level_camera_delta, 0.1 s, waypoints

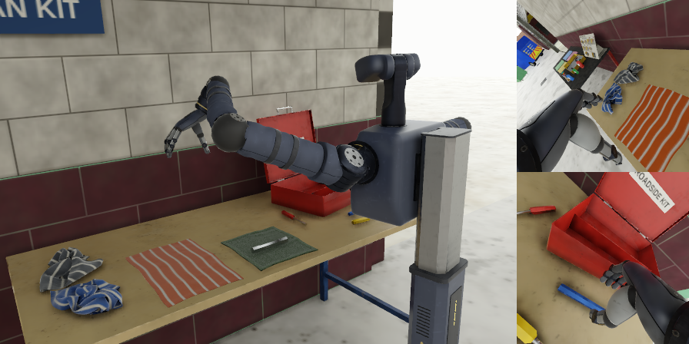R 442 599 1835, 0 100 0, -63 0 78, 56, tips 15 12 124, 21 82 125, 4 82 125, -12 83 122, -28 84 109. L -234 263 1296, 0 100 0, 98 0 18, 96, tips 15 12 123, 21 -106 124, 4 -106 125, -13 -107 122, -28 -104 102. Base. Camera 697, -1 25 97, 100 4 0

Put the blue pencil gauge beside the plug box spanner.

R500505500500500500498t500502500i500499500m500500500r500495500l500495500 L500501499500500499500
